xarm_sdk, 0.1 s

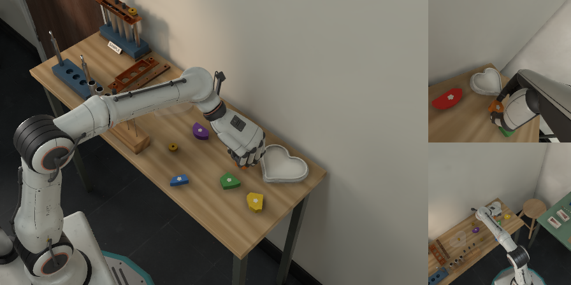R 660 -13 851, 1 -3 -100, 56 -83 3, 15, tips 22 39 177, 22 91 178, 9 61 96, -14 57 86, -30 57 77. Base. Camera 180 -701 1968, 30 55 -78, 87 -49 -1
arm.set_servo_cartesian([660.3, -13.4, 850.6, 178.2, 0.4, 34.0])
arm.set_gripper_position(96)
arm.move_thumb(21.6, 39.2, 176.6)
arm.move_index(22.1, 90.6, 178.2)
arm.move_middle(8.9, 61.3, 96.5)
arm.move_ring(-13.6, 57.1, 85.8)
arm.move_little(-29.8, 57.3, 77.2)
base.move(0.0, 0.0, 0.0)

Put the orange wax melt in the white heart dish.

arm.set_servo_cartesian([670.9, -22.0, 864.7, 178.5, 1.1, 49.0])
arm.set_gripper_position(5)
arm.move_thumb(22.4, 48.1, 174.8)
arm.move_index(22.7, 83.6, 176.4)
arm.move_middle(8.9, 61.3, 93.3)
arm.move_ring(-14.5, 58.0, 82.9)
arm.move_little(-29.7, 58.0, 74.9)
base.move(-0.2, 0.2, 0.0)
